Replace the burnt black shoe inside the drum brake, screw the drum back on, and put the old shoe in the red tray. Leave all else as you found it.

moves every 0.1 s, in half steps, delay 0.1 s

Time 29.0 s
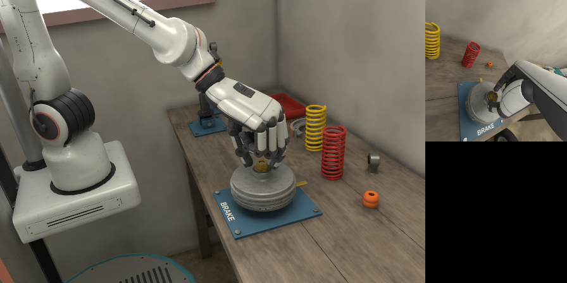C528 R515595404504600499591496458020t521538677i521595678m509562605r486557594l470555585e394483442

R500500498498528502500
R500498498500528500500
R500500500500528500500
R500500500498526500500
R500500500498536502500
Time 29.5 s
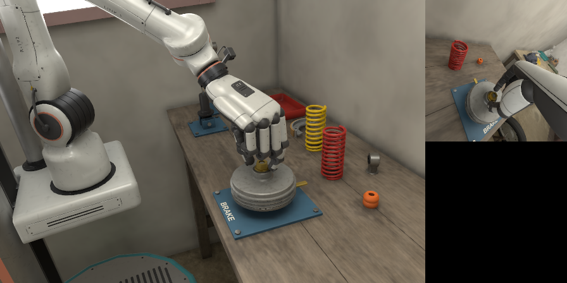C528 R515595404504600498576496435020t521538677i521595678m509562605r486557594l470555585e395483441

R500498502500560502500
R502498502500580500500
R502500500498590500500
R502502500500594502500
R502502502500598504500
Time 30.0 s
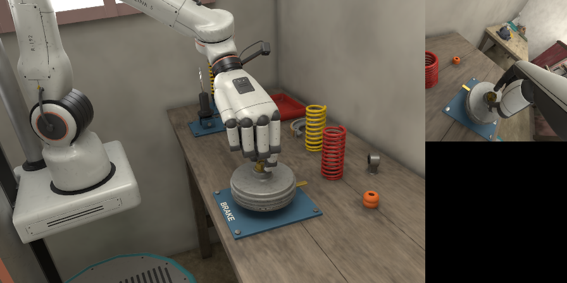C528 R515594404503600496526496404020t521538677i521595678m509562605r486557594l470555585e409484440

R500502502500602504500
R500504502502606504500
R500504500502606502500
R500504500502606502500
R500502500504606502500
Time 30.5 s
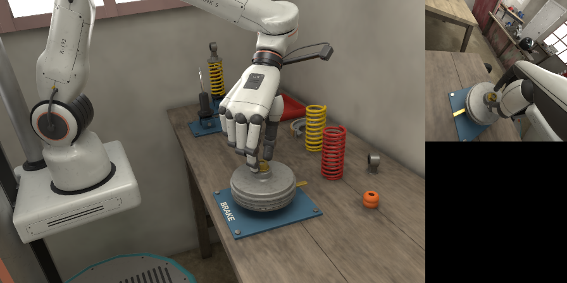C528 R515594404499600496435496424020t521538677i521595678m509562605r486557594l470555585e438492438

R500502500504606502500
R498502500504606500500
R498502500504604500500
R498500498504604500500
R498500498504572498500
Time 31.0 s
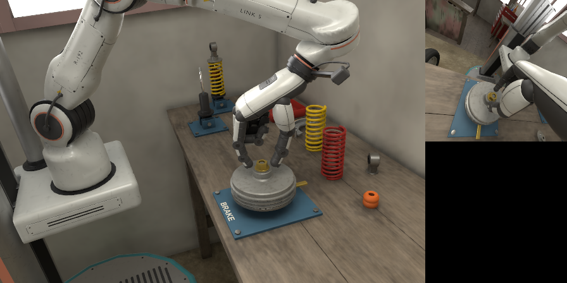C528 R515595404496600499401496515020t521538677i521595678m509562605r486557594l470555585e455504427

R498498500504532498500
hold
hold
hold
R498498500
